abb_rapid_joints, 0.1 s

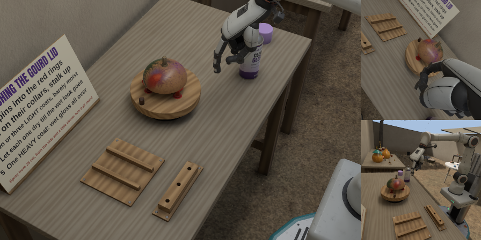R joints 21 -2 101 -7 77 -66, 517 -116 997, -26 -9 -96, 91 32 -27, 0, tips 46 111 134, 41 156 172, 8 57 91, -14 53 84, -31 53 77. Torso joints 367. Base. Camera 167 902 1920, 33 -58 -74, -87 -49 0
MoveAbsJ [20.8,-2.1,101.4,-6.8,76.7,-66.0], vmax, fine, tool0;
g_MoveTo 0.0;
Set_thumb [46.4,111.0,134.1];
Set_index [40.5,155.6,172.0];
Set_middle [7.8,57.0,90.9];
Set_ring [-13.6,53.3,83.7];
Set_little [-31.2,53.3,77.4];
Set_torso [367.5];
Set_base [0.0,0.0,0.0];

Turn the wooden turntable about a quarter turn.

MoveAbsJ [15.1,-2.2,105.1,-5.2,70.5,-58.9], vmax, fine, tool0;
Set_index [40.8,155.7,172.5];
Set_middle [7.7,57.1,90.8];
Set_ring [-13.6,53.4,83.9];
Set_little [-31.0,53.3,77.4];
Set_base [0.1,0.0,0.0];
